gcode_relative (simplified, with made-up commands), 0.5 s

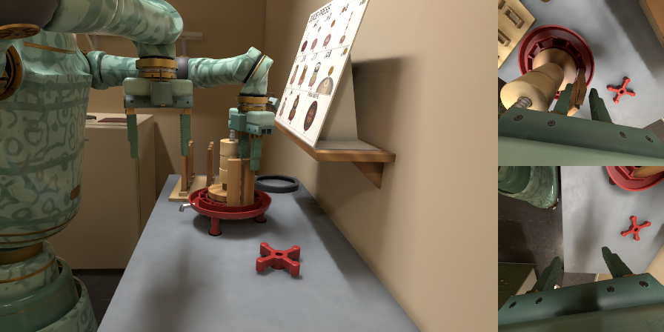R 394 -227 230, 4 -12 -99, 95 30 0, 76. L 569 -61 169, -1 -1 -100, 53 -85 0, 32. Base. Camera 485 -851 362, 10 96 -24, 99 -10 4

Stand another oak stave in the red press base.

T2 G91 G1 X-1.0 Y0.9 Z29.1 A0.0 B0.0 C0.5 S31.9
